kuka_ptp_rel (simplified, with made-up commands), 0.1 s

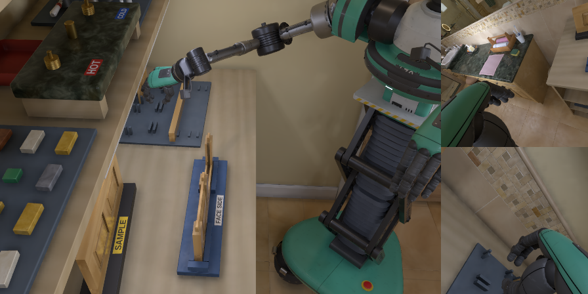R joints 23 55 -10 91 9 -86 48, 492 -576 1062, -8 -33 -94, 63 -75 21, 26, tips 15 26 124, 23 67 125, 7 67 125, -9 40 65, -21 39 59. L joints 77 45 -42 111 60 -107 47, 480 183 1291, 0 0 -100, -100 0 0, 96, tips 15 12 123, 21 -106 124, 4 -106 125, -13 -107 122, -28 -104 102. Torso joints 388. Base. Camera 1088 294 1836, -51 -51 -69, -70 71 0

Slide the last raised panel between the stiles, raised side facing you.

R: PTP_REL {A1 -3.01, A2 2.01, A3 2.14, A4 -1.33, A5 1.60, A6 2.94, A7 -0.09}
L: PTP_REL {A1 0.02, A2 -0.02, A3 -0.01, A4 -0.06, A5 -0.01, A6 0.01, A7 -0.03}
